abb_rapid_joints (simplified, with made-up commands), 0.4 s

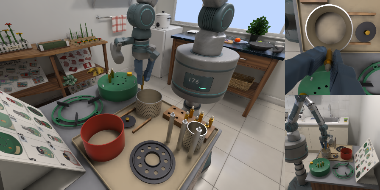R joints 30 29 123 2 28 92, 417 -221 151, 0 2 -100, 83 -56 -1, 13. Torso joints 272. Base. Camera 917 19 454, -75 -35 -56, -43 90 2
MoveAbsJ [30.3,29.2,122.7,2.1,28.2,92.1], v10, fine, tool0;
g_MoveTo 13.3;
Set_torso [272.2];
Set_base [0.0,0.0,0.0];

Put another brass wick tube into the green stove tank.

MoveAbsJ [41.5,34.8,114.3,0.5,30.9,72.7], v300, fine, tool0;
g_MoveTo 7.5;
Set_base [0.0,-0.1,0.0];
